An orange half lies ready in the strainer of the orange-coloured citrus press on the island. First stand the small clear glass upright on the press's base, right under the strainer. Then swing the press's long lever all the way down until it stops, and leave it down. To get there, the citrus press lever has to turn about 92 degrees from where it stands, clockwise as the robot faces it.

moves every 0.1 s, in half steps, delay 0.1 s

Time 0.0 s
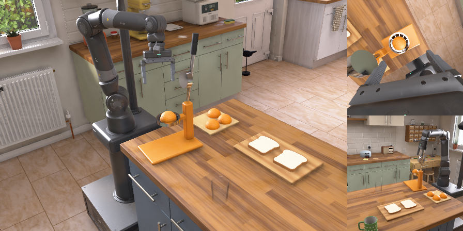C529 R476642575499598478405492471110e396594648

hold
R499504490496500498500
R499514472488498495500
R500524450479496494500
R500534434471494491500
R503540423465494491500
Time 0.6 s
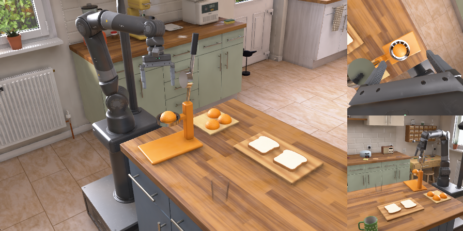C529 R476647566504594465405492469110e394595648

R505540421463496491500
R515542420463496491500
R523546418461494489500
R533550415463492491500
R538554412465490491500
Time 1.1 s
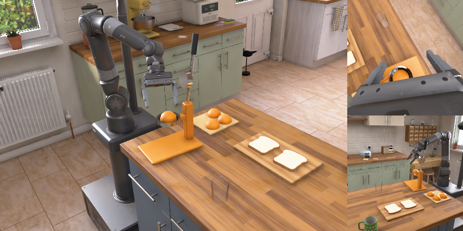C529 R481659544513577437406490467110e402594649

R545556416471488491500
R547558421475484490500
R547556423477480492500
R549552423477478492500
R546548428484478495500
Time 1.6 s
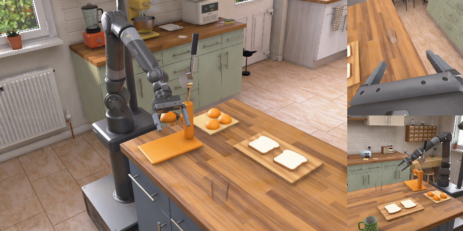C529 R493674524529559425411488456110e431595646

R541544438490482499500
R533542443494486501500
R537544446498484502500
R535544441500482500500e521526420
R534540437502474496500e512530415
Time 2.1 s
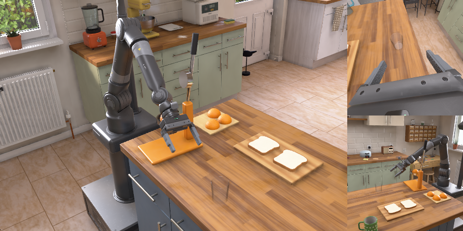C529 R503686508541556428419486443110e443601629

R539540440501468492500e508534411
R527534447505466488500e500534414
R524534460507464487500
R517528468507466491500
R514524475507472493500
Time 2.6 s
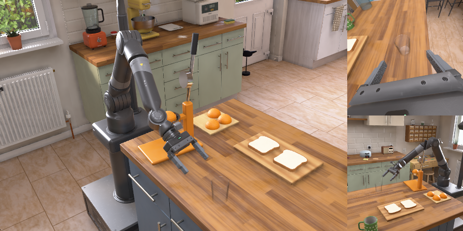C529 R511695496565555447439495421110e445610608

R511514483507480493500
R507508487506486495500
R503502494502492498500
hold
hold
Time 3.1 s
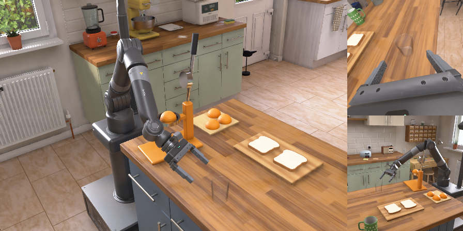C529 R512698493572554457448500414110e446614601

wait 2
R513512491
R528524481
R544538472
R549544465
R549546465
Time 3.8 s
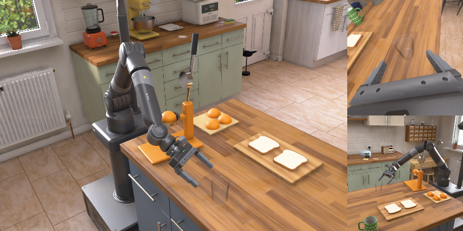C529 R519704489572554457448500414110e451621595

R543538468
R538530475
R532524481
R523516486
R515510491
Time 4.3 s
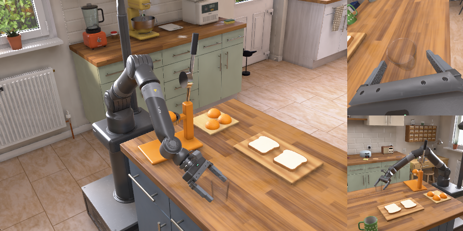C529 R530713482572554457448500414110e457631588

R508504495
hold
hold
R500500500500500500460
R500500500500500500460
R500500500500500500460
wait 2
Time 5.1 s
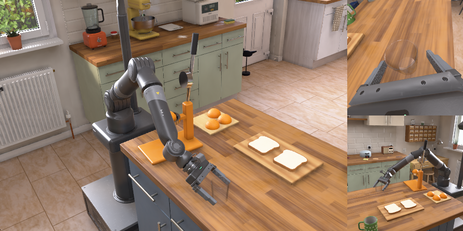C529 R531714481572554457448500414105e458632588

R500500500500500500460
R500500500500500500460
R500498500500500500460
R500498500500500500460
R500500500500500500460
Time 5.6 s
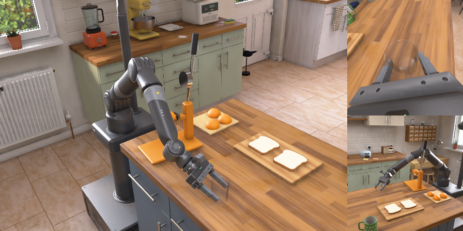C529 R531714481572554457448500414062e458632588

R500500500500500500490
R500500500500500500490
R498498502500500500490
R495484509
R487470517500498500500
R471466535500494500500
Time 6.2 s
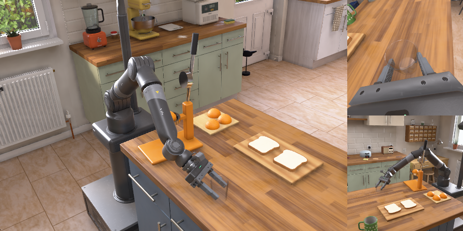C529 R530711483572554457449500414061e456629590

R450474551500490502500
R433484562500486502500
R424494565500482502500
R415500564502480502500
R415500564502480502500
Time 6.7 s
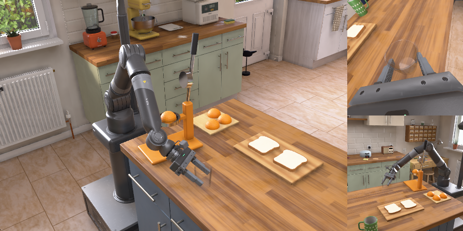C529 R513707498576556467460500408061e446617597

R416500566500482502500
R416500568500482502500
R420500573500480500500
R425500577502480500500
R435500584502482500500
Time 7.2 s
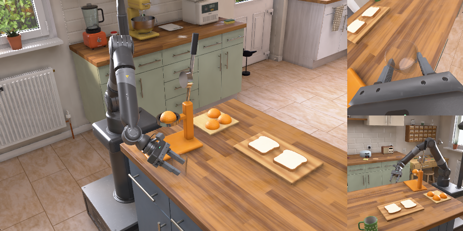C529 R492707516580556480476500403061e435609604

R444500589500482500500
R454500596500482500500
R467500599500480500500
R480500592500482500500
R491500579500486500500
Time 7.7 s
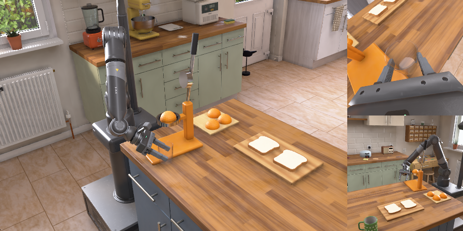C529 R481707541583556492491500400061e428602615

R499498558500490500500
R501500538502492500500
R500500520
hold
R500498500
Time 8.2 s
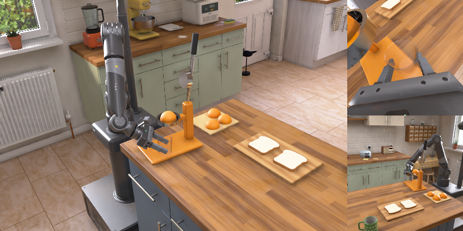C529 R481708550583556497497500400061e426600619

hold
hold
hold
R485496515500498498500
R477496534500496498500
R487496551500494498500
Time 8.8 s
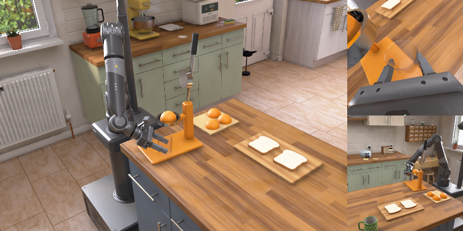C529 R479707552583555498498500400061e425600621

R505498560500490500500
R521498556500490500500
R528500546500492500500
R529504534500494498500
R524506526500496498500
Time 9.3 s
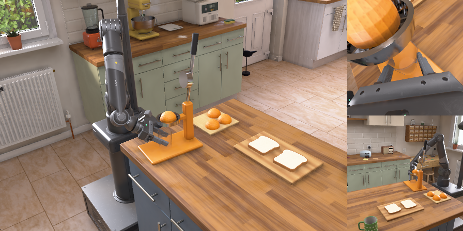C529 R482707565584555504505500400061e424598627

R516508517
R509508509
R504508504
hold
hold
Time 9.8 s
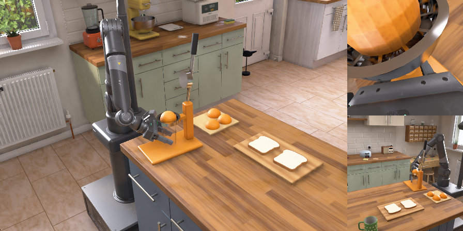C529 R486709569584554505506500400061e425598626

R500502500500500502524
hold
hold
hold
hold
hold
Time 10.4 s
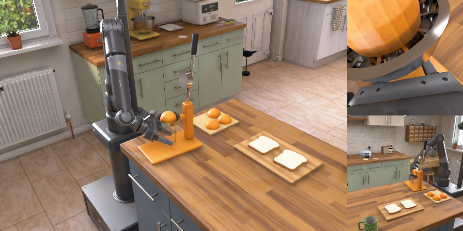C529 R486709569584555505506500400078e425598626

hold
hold
R488496499
R470492499
R450480498
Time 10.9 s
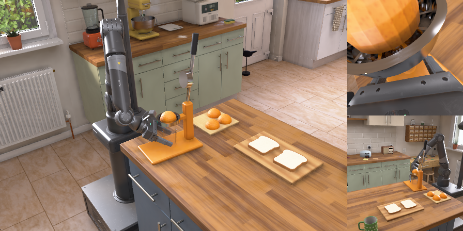C529 R483709569584555505506500400085e424598627

R434460498498500500500
R429440496498502500500
R434422498498506502500
R448408503498506504500
R465398507496506504500
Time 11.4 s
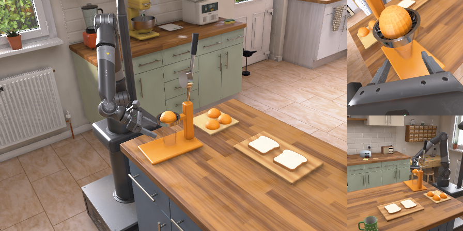C529 R466692568583556501503499400085e414594644

R487394511496508504500
R508394517498508504500
R526398522498506504500
R538402525496506504500
R547404526496508502500
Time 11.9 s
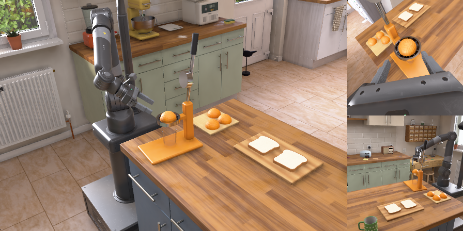C529 R469665573580559495496496400085e406594668

R551406528498508502500
R555410527498508502500
R556410523496508502500
R558410521496508502500
R558410519496506504500
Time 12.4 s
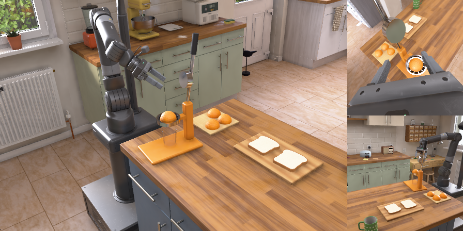C529 R483641579578561487489493401085e402596681

R560410519496506502500
R562412517498508502500
R566414518498508502500
R570418516496508502500
R572426514496506502500
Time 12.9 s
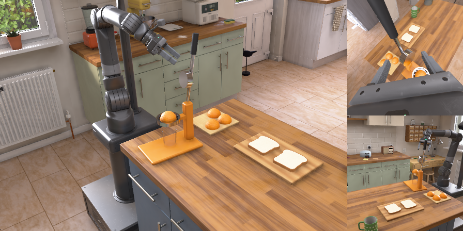C529 R500618584574564480483490402085e405596681

R571440510498504502500
R567458506
R560478503
R550494498
R536506495
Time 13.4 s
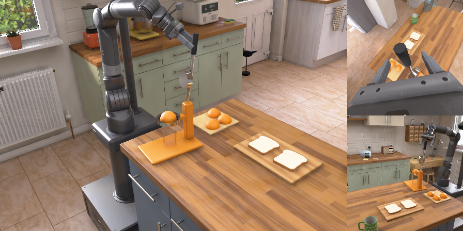C529 R517608585573565478481489402085e410594672

R520508496
hold
hold
hold
R502500498500502500460
R504500496500502500460
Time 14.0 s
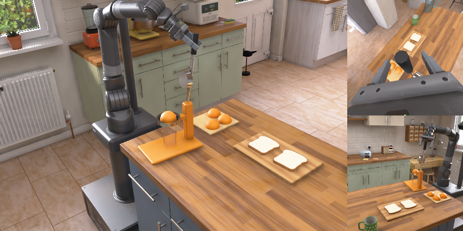C529 R519610584573564478481489403085e411594671

R504500496500500500460
hold
hold
R500500500500500500460
R500500500500500500460
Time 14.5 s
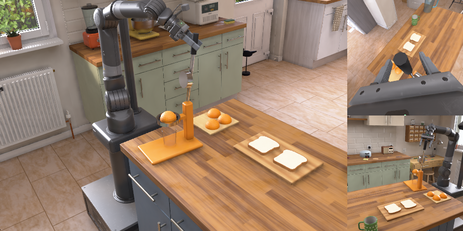C529 R520610584573564478480489403065e411594670

R500500500500500500462
hold
R498500498500502498500
R485496491503504494500
R470492481507508487500
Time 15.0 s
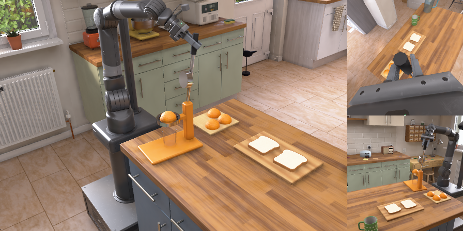C529 R520610584574564477480489403026e411594671

R451492470512514481500
R438492463516520476500
R430498458520520474500
R430502456522520474500
R430508456524520474500
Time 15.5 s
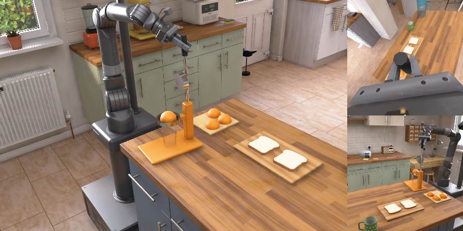C529 R505608575582552475466508406026e407595676

R432514458524520474500
R432520460526520476500
R434526460526518478500
R436532462528516477500
R438536461530516477500
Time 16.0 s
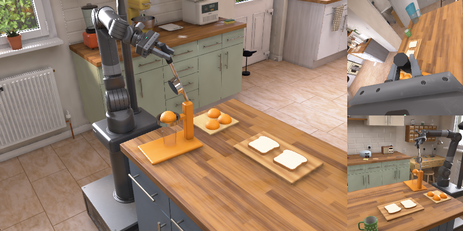C529 R488613565587538470456537418026e405595678

R443540465530516477500
R445544467530514477500
R449550468530512479500
R451554470532512479500
R455556474534510479500
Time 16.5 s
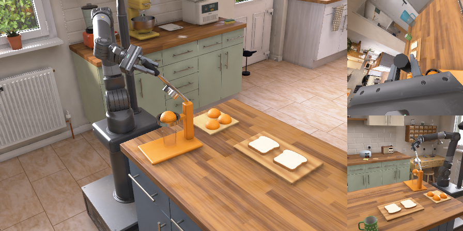C529 R473624556590528468457565438026e406594673

R460560476534508479500
R462562477534506481500
R466566481534506481500
R470566483534504479500
R474568484534502479500
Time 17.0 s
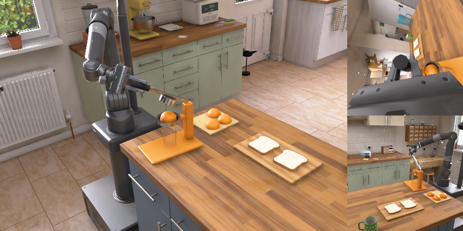C529 R462640550593521468468588464026e409593662

R479570488534502479500
R483568489532502481500
R487562493526500480500
R491556495522498480500
R496546496516498480500
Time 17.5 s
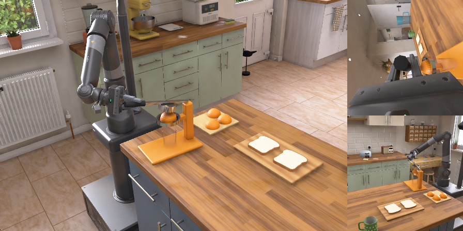C529 R457657547595511471485598490026e412593644

R498538498511500483500
R500528498507500487500
R500520500505500491500
R502512500
hold
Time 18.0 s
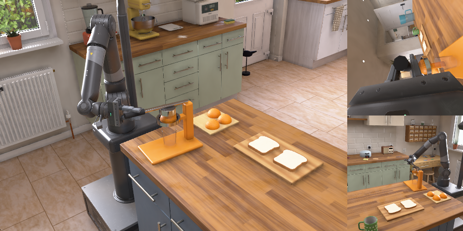C529 R456665547596503472497600498026e414595636

hold
R502506500502498500534
hold
hold
hold
hold
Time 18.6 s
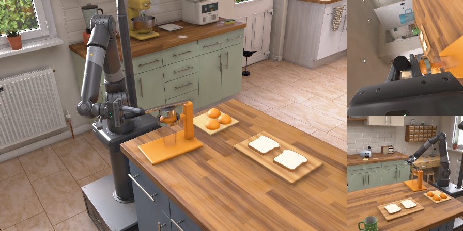C529 R456665547596503473497600498032e414595635

hold
hold
hold
hold
hold
R488498505
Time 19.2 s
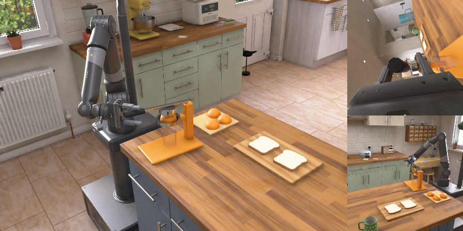C529 R456666547596503473497600498060e414595635

R465498511
R437496518
R412494524
R404494529
R410496526
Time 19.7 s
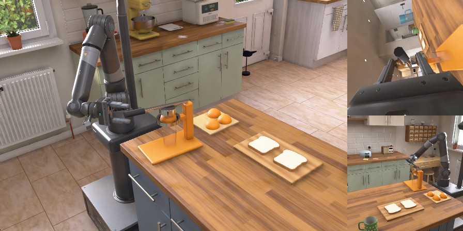C529 R439665552596503473497600498060e411595636

R428496521
R449498515
R471500509
R488500503
hold
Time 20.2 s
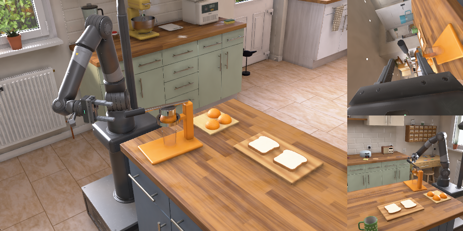C529 R427664555596502473497600498060e409595635

hold
hold
hold
hold
hold
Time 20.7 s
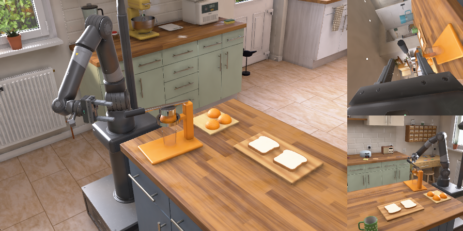C529 R427664555596502473497600498060e409595635

hold
hold
hold
hold
hold
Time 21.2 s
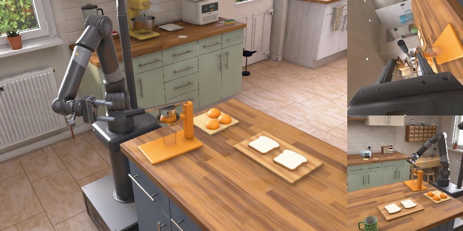C529 R427664555596502473497600498060e409595635

hold
hold
hold
hold
hold
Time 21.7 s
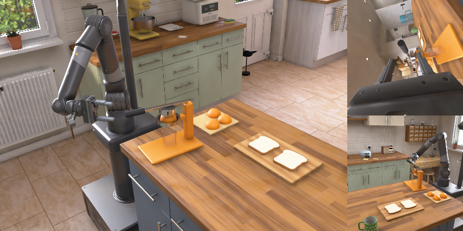C529 R427664555596502473497600498060e409595635

done
